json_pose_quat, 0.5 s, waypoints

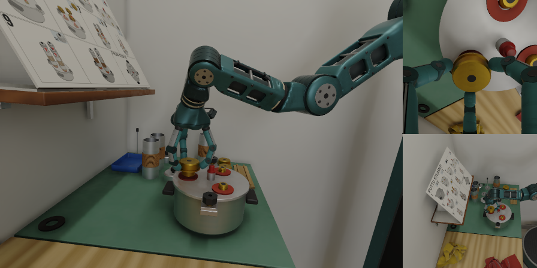R 616 64 149, -1 0 -100, -40 92 0, 57, tips 0 -36 153, 33 19 153, -32 18 152. Base. Camera 576 568 341, 2 -97 -22, -100 -4 7
{"arm": {"position": [0.616, 0.064, 0.149], "rotation": [0.003, 0.205, -0.979, -0.001], "gripper": 0.057, "thumb": [0.000, -0.036, 0.153], "index": [0.033, 0.019, 0.153], "middle": [-0.032, 0.018, 0.152]}, "base": [0.000, 0.000, 0.000]}

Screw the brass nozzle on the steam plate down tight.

{"arm": {"position": [0.615, 0.063, 0.148], "rotation": [0.001, 0.629, -0.778, 0.000], "gripper": 0.049, "thumb": [0.000, -0.031, 0.153], "index": [0.029, 0.016, 0.153], "middle": [-0.028, 0.016, 0.152]}}
